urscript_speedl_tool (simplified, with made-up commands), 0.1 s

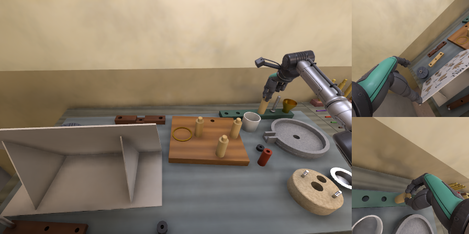R 405 357 599, 0 100 1, 36 -1 93, 12, tips 15 32 124, 25 57 125, 6 61 125, -9 40 61, -21 39 55. L -375 60 255, 0 100 0, -10 0 -99, 96, tips 15 12 123, 24 -105 124, 6 -106 125, -10 -40 66, -21 -39 60. Base. Head -4 29. Camera 475, 1 62 78, 100 -1 0

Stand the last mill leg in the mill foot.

right: speedl(in_tool([0.001, -0.005, -0.062, 0.00, 0.00, 0.00]), a=5)
right: rq_move(255)
right: set_thumb([0.000, 0.000, 0.000])
right: set_index([0.000, 0.000, 0.000])
right: set_middle([0.000, 0.000, 0.000])
right: set_ring([0.000, 0.000, -0.015])
right: set_little([0.000, 0.000, 0.000])
left: speedl(in_tool([0.000, 0.000, 0.000, 0.00, 0.00, 0.00]), a=5)
left: rq_move(0)
left: set_thumb([0.000, 0.000, 0.000])
left: set_index([0.000, 0.000, 0.000])
left: set_middle([0.000, 0.000, 0.000])
left: set_ring([0.000, 0.000, 0.000])
left: set_little([0.000, 0.000, 0.000])
set_base([0.000, 0.000, 0.00])
set_head([0.00, 0.00])
